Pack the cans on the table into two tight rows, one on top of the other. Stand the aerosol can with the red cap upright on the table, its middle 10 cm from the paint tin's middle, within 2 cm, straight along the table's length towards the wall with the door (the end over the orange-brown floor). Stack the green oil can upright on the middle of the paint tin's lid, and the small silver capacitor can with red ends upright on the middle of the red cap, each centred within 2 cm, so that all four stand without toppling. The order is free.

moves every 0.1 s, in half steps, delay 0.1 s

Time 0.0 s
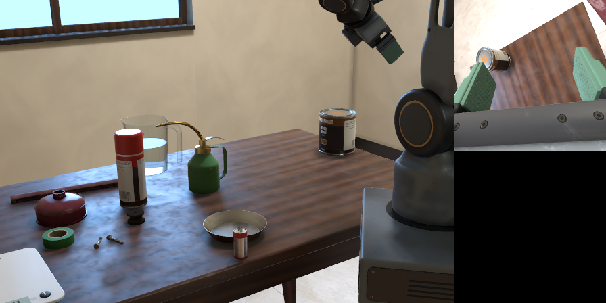C517 R585541572560563550534536413094e591483475

hold
R492506503
R476514507500504503500
R456524513504512513500
R439534517508524527493
R434538517509536537500
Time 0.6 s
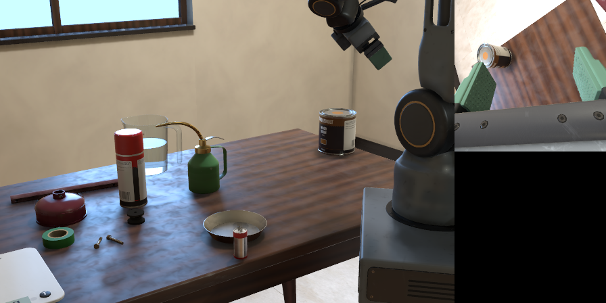C517 R576547574557568546521542412094e587482483

R438536515511544541488
R442534514511548544500
R441534512511550544495
R439534514508552541500
R439534514506554540495
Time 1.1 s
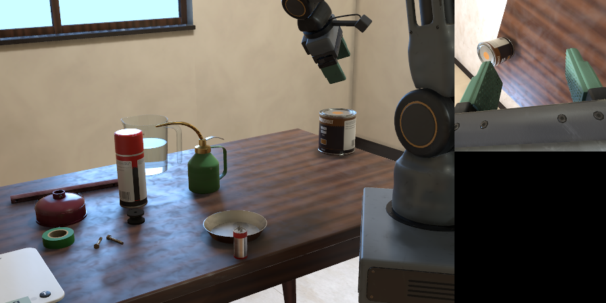C517 R559556578544585529463547420077e579484496

R439534514505556538500
R439534514503556537495
R439532514501558534500
R441532512498558534495
R439532514496558533500
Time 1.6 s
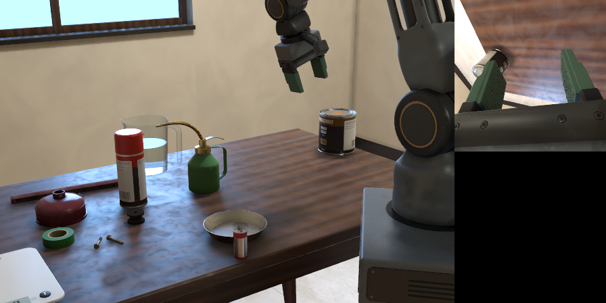C517 R542566582524596511415527455062e572488508

R439532514493560530495
R439532514491562527500
R441532515489562526495
R439532514488560524500
R439532514483560523500
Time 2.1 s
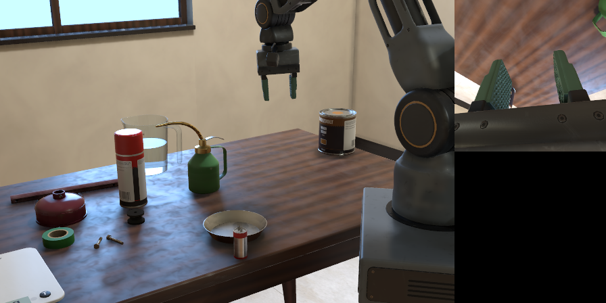C517 R525575585501600495400501510052e566495519

R438530515481560523500
R439530517479560522500
R438530515476560519500
R438530515473560516497
R435532515472556515500
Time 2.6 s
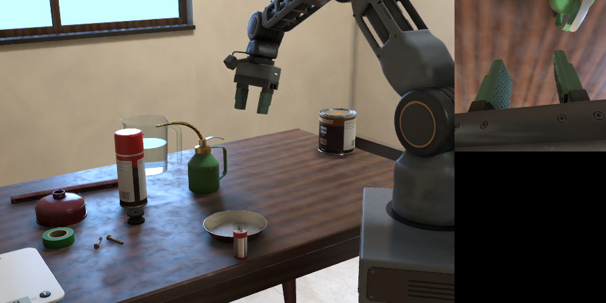C517 R508583589476595480423494563052e560506530

R431534517473550513500
R437532517480536509497
R449526515490518504497
R469516509497506503500
R487506504
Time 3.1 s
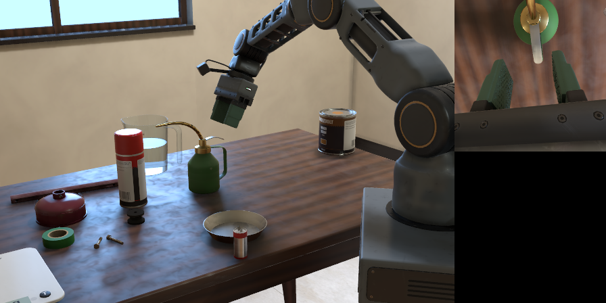C517 R493591593463589474444501583049e554517537

hold
hold
hold
hold
R501518501500502500500
R501538504500504500500
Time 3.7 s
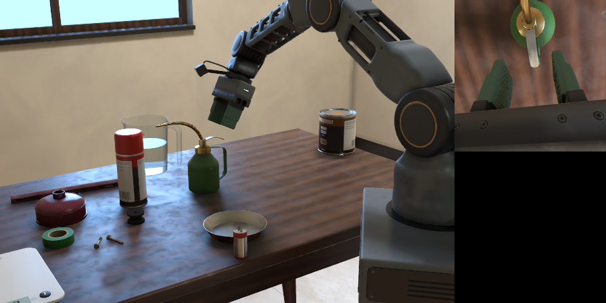C517 R493592593462589475444500583049e554518538

R501558504500504500500
R501568504500506500460
R501570504500504500460
R501564501500502500460
R501550501
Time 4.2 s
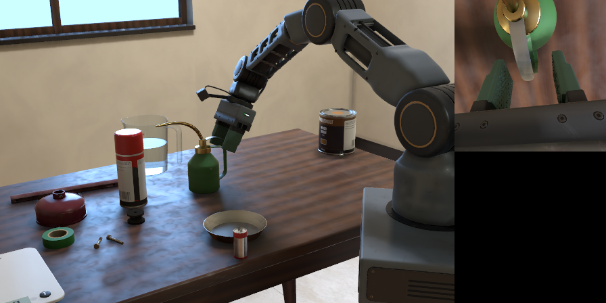C517 R493609594461589476447500585049e552525542

R500536500
R500520500500500500460
hold
hold
hold
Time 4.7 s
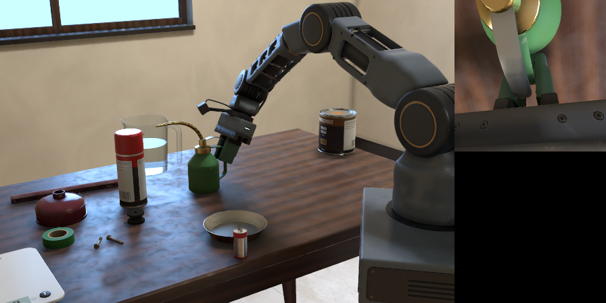C517 R493615594461589476447500585014e551528543

hold
hold
hold
R503482503
R507464504
R516446507501502501500
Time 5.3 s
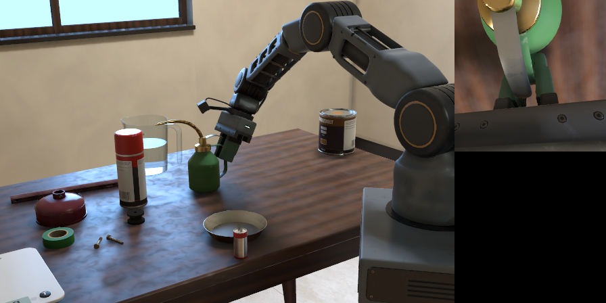C517 R494611595462589476447501585014e552526542

R526438514500508503500
R540438522499516501500
R553446529499524501500
R560456536499530501500
R566462539499534501500
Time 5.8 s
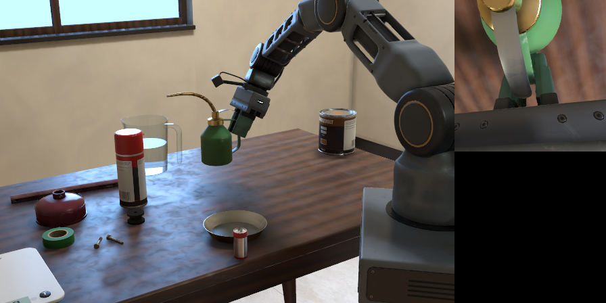C517 R506597601458589483463500593014e560516540

R570468540500534500500
R573472540500534500500
R574476541499534501500
R574478541500536503500
R574478541501536501500
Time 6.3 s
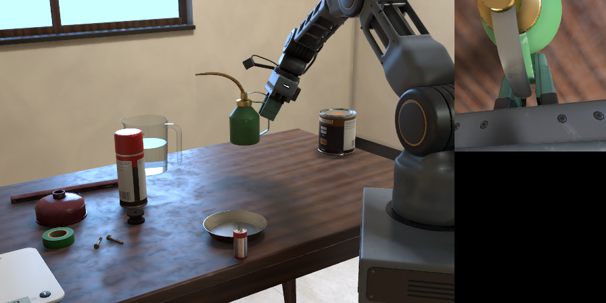C517 R526590613455589498496500600014e571510539

R574476541500534500500
R574476544500534500500
R576478543500536500500
R574478541500536503500
R574476541500534503500
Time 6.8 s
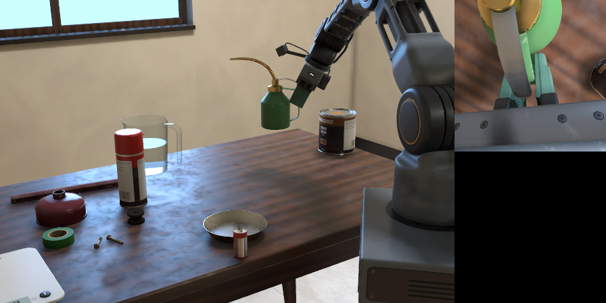C517 R546584625457589513530500595014e580508540

R576476543501534501500
R574478541501536501500
R573478540500536500500
R573478540500534500500
R570480537501532501500
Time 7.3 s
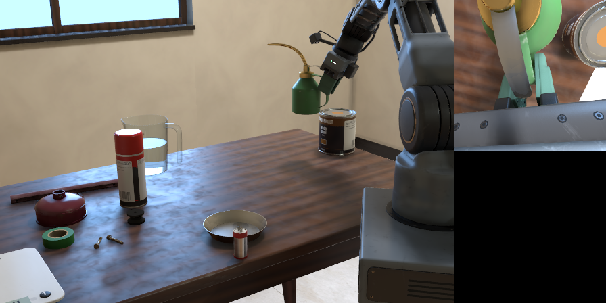C517 R567578636464589526560501580014e587510541

R564482534501528501500
R553486529501522501500
R540492522501514501500
R523496511503506500500
hold
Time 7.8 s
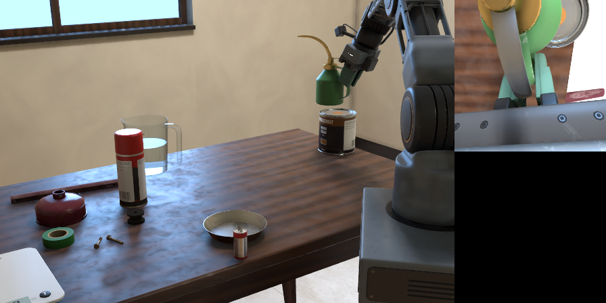C517 R580576643469589533573500568014e591513544

hold
hold
R514498508501504501500
R529502517501506501500
R536512521
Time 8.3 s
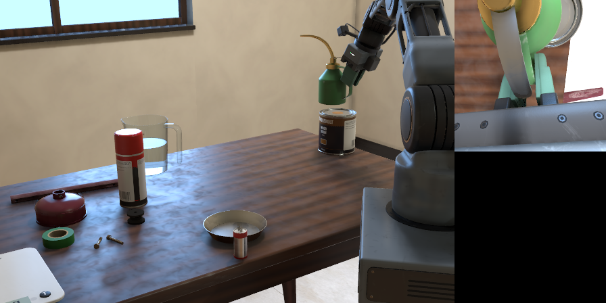C517 R583576645470589534574500567014e592514545

R536520521501502501500
R524528515
R514532508
R506526503
R503520500500500500526
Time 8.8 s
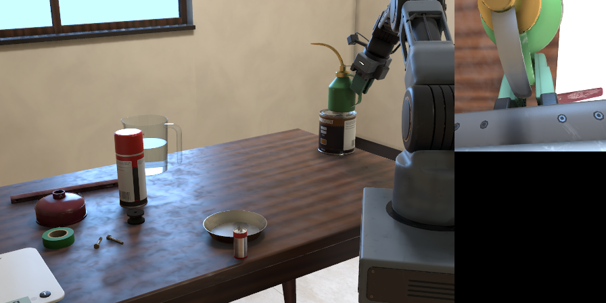C517 R589584648470589534575500566014e595521549

R501510501
hold
hold
hold
hold
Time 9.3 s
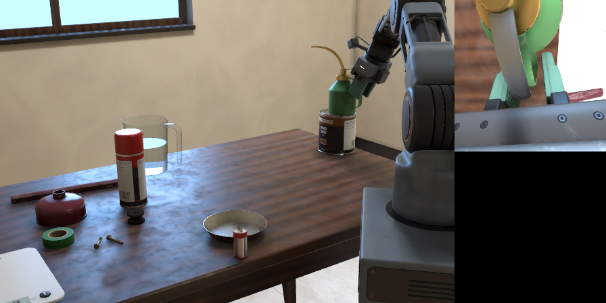C517 R589585649470589534575500566037e595521549

hold
hold
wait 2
R507486490
R517472480
R526456470
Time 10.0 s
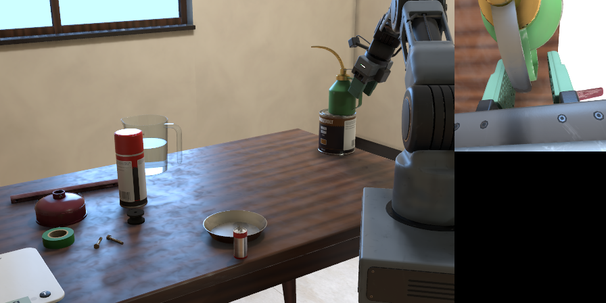C517 R590582647470589534575500566040e596518547

R528450463
R515452459
R495464456
R470480454
R445492450500498500505
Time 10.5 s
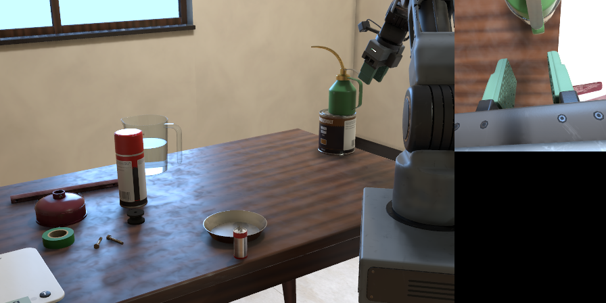C517 R591572635470589534575500566040e596505537

R426498445500494500500
R414500439500490500511
R411500436500490500500
R410500435500490500511
R411500436499488501500
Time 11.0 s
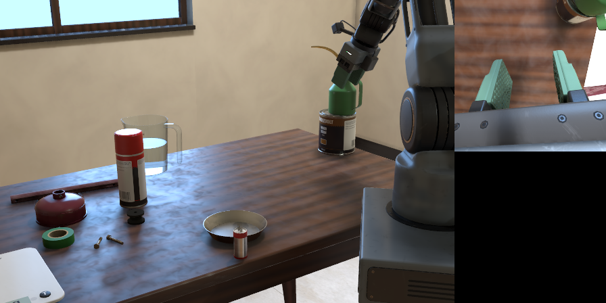C517 R569572619467589532570499572056e587495524

R410500438499488501506
R409500439500488500500
R407500441500488500506
R407500443500486500500
R407500446499486501506
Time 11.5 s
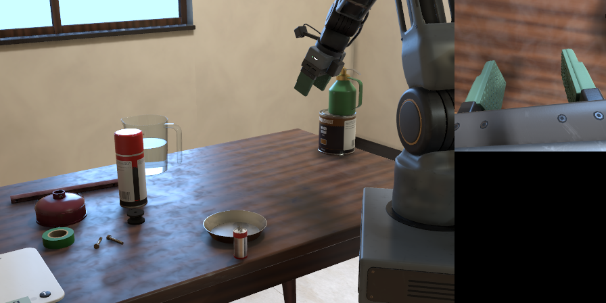C517 R543572602464589528561499579068e580490514

R404500449499486501500
R402500452500486500506
R400500454500486500500
R402500455499486501506
R402500458499486501500
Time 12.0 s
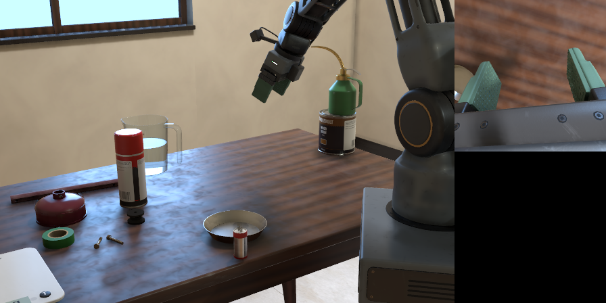C517 R516572588460589523550500587086e573489510

R399500461501486501505
R398500462501486501500
R396500463499488501503
R398500465499488501500
R396500466501488501500
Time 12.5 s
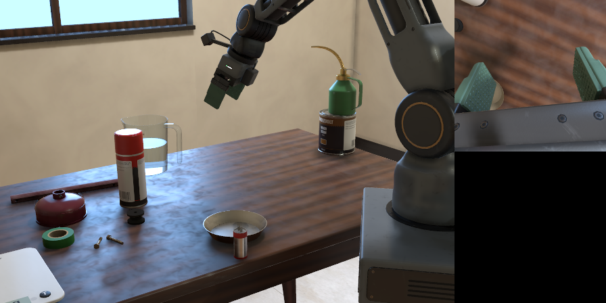C517 R488572578458589518539500592094e562493511

R395498468501488501500
R396500469499488501500
R396500472499488501500
R396500472501490501500
R402500472501492501500
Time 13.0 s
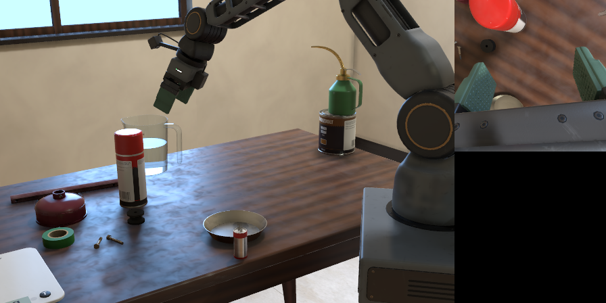C517 R459572569456589514529500596094e547502513

R410500475499494501500
R430500483499496501500
R450500488
R476498493
R493498499
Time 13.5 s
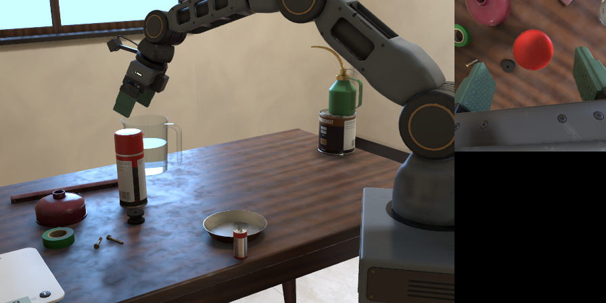C517 R443572564455588512526500597094e536511514

hold
hold
R499520501
R497540503
R494562503
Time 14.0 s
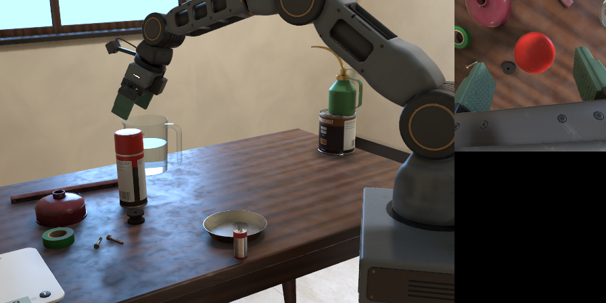C517 R442577564455588512526500597094e536513514

R496572501500500500460
R496574501500500500460
R496566501500500500460
R496554501
R497540500500500500460
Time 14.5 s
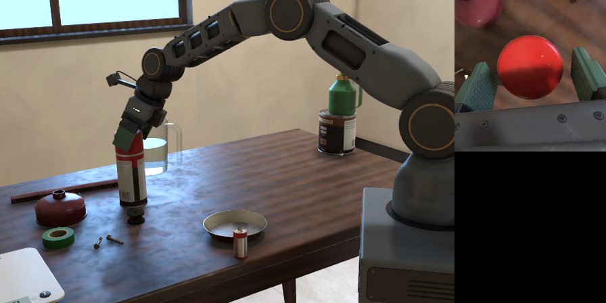C517 R441595565455588512526500597080e531520517

R499520501501500501460
R500504500501500501460
R501500499500500500490
R500500500499500499490
R500500500500500500490
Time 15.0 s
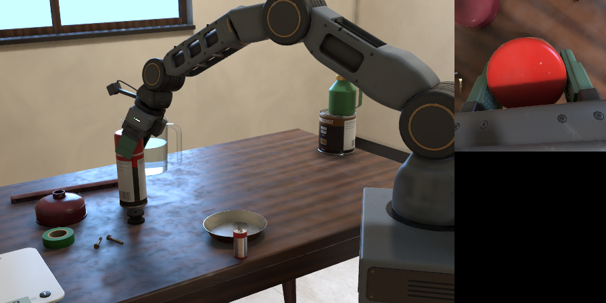C517 R441597565455588512526500597065e531521517

R500500500500500500500
hold
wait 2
R501484501
R509466506
R523452517
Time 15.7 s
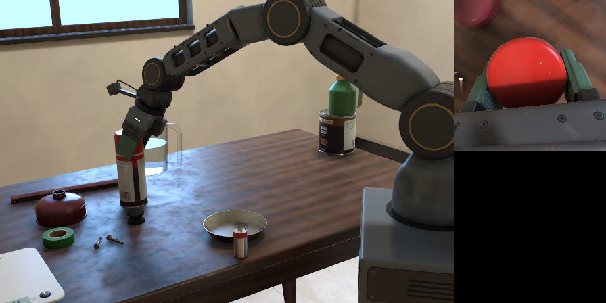C517 R441596565455588512526500597065e532519517

R540452528500504500500
R560462541500510500500
R576474554500514500500
R584486559500518500500
R587494562500522500500
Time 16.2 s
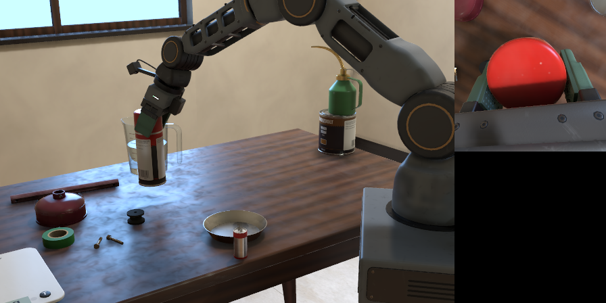C517 R456586576456588515534500594065e542510519

R589498564500522500500
R589498564500522500500
R589498564500522500500
R589496564501522499500
R589496564501522499500
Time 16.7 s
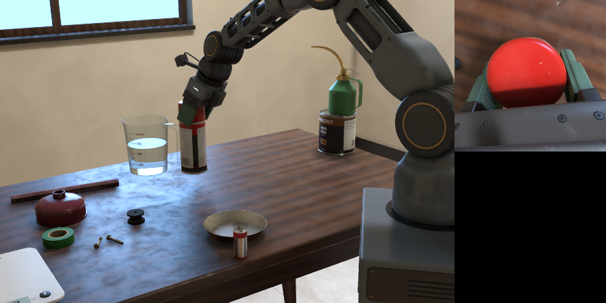C517 R481586594460588524553501585065e553505524

R590498562500522500500
R589496564500522500500
R589498564500522500500
R587498562500522500500
R590498562500522500500
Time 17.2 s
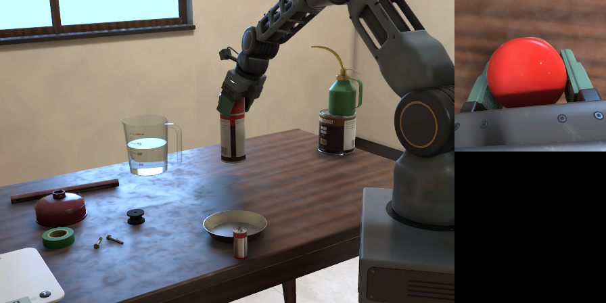C517 R505586611466588532569500572065e562504530

R590496562500522500500
R589496564501522501500
R589496564503522500500
R589498564501524499500
R589498564500524500500
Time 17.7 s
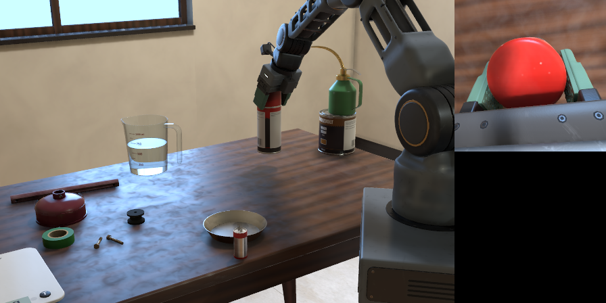C517 R530585629474588539583500556065e570508537

R587502562500522500500
R582508557501516499500
R572516550500510500500
R553522537500506500500
R533524524
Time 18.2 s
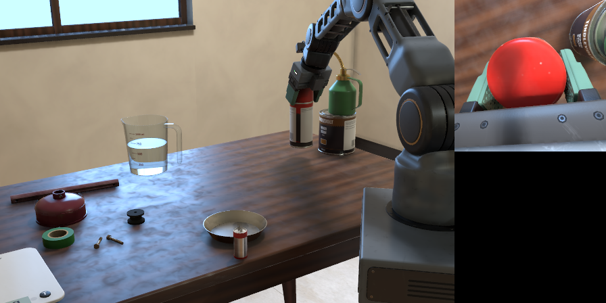C517 R552588645480589542591501542065e577516545

R516514510
hold
hold
hold
hold
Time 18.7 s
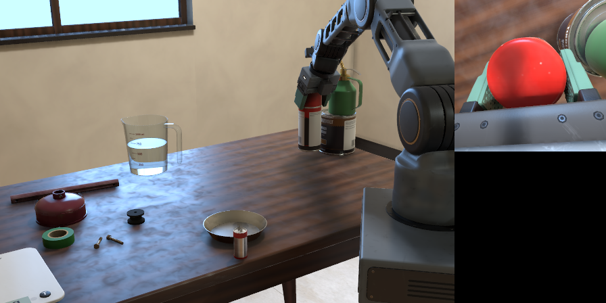C517 R555591647480589542591500542065e578518547

hold
R501508501
R506520503
R506524503
R504522501
R501518501
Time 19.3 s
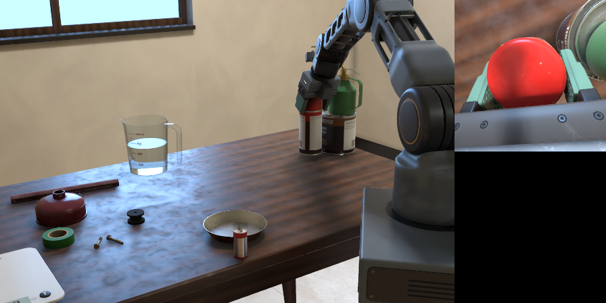C517 R556595648480589542591500542065e578520548

R501514501501500501514
R501508501
R501506499
hold
hold
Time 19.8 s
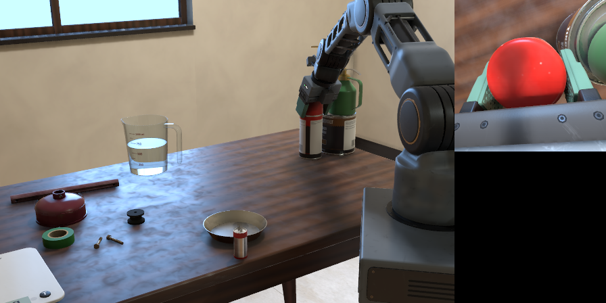C517 R556598648480588543591501542072e578521549

hold
hold
hold
R501484496
R503464491
R505442486
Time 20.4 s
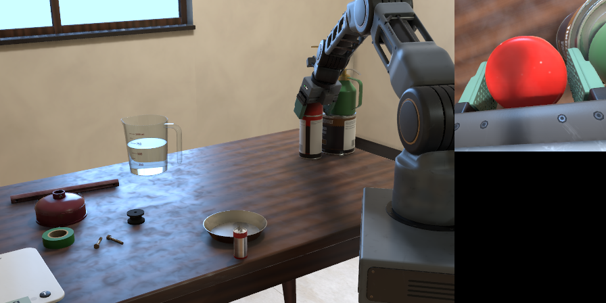C517 R556596647480588543591500542079e578519547

R508434480
R504438473
R497454463
R484478448499496499500
R475498434499490499497
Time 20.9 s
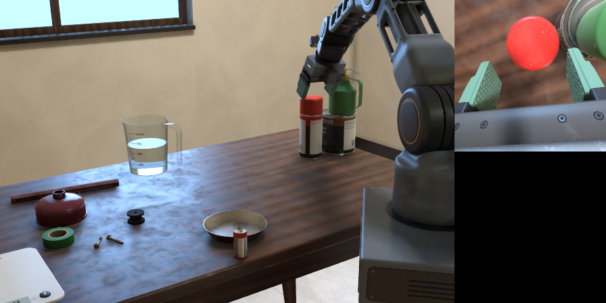C517 R557581640480588543591500542079e579507538

R468510418500480500500
R463516406500470500500
R460518400500462500500
R459518399499458501500
R459518399497458500500
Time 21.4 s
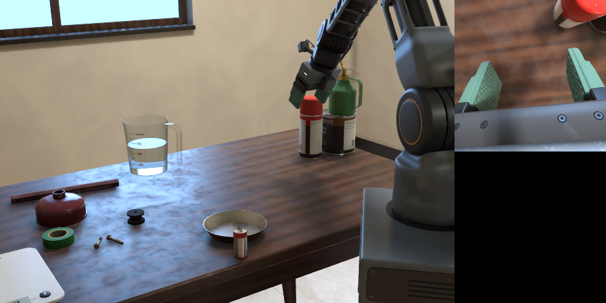C517 R547584615470588537577499564079e578496524

R460518400499460499491
R459520399500460500500
R460520397499458501497
R460518397499456501500
R459518399499456501497
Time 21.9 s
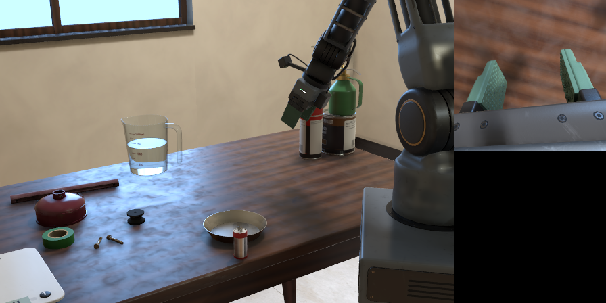C517 R536589587459588523547499588065e577490513

R459518399497456500500
R462518399499454499497
R462518399500452500500
R460518397499450501497
R460518397499446501500
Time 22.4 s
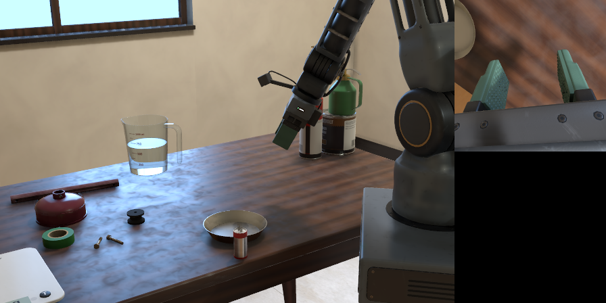C517 R526594559453588503506499600056e575487506

R463518397499444501500
R463518397497442500500
R463516397500442500500
R463516397500440500500
R464518399499440501500
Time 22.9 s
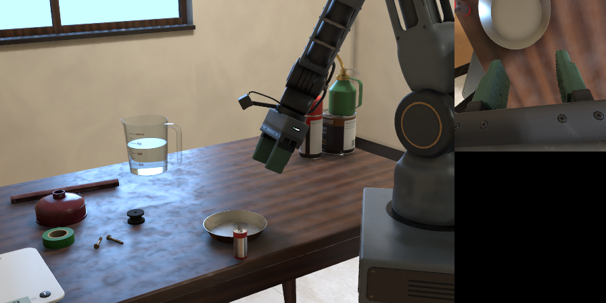C517 R516599531458589479454499589056e569487502

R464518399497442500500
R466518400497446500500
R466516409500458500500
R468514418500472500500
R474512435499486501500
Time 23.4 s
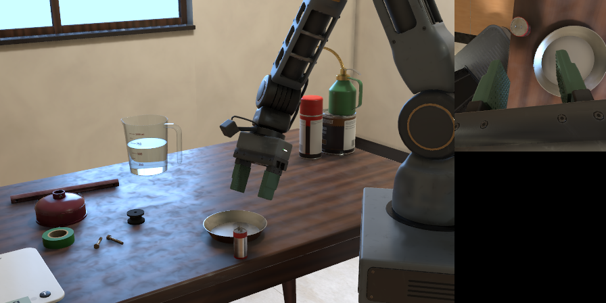C517 R507604504473589462419500558056e560489498

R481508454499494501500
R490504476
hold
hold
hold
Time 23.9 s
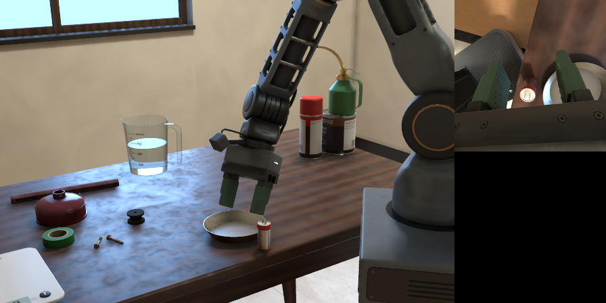C517 R504606495474588461416500554056e558490496

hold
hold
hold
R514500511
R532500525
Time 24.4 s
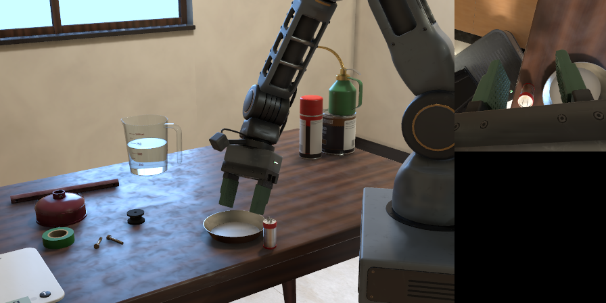C517 R504606496474588461416500555056e558490496

R546500536
R553506540
R546518533
R531530522500500500460
R514546511501500499460
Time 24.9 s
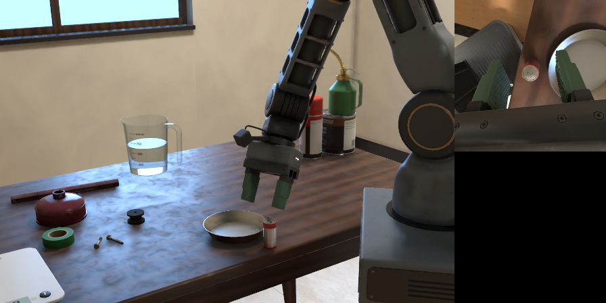C517 R516608505474588461416500555056e561490502

R504556501501500499460
R499552496
R497540494500500500460
R497522497500500500462
hold
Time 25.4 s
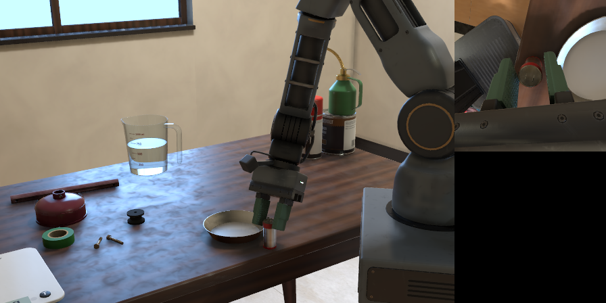C517 R516621505474588461416500555026e552496508

hold
hold
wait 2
R500486503
R502466507
R506448517500504500500
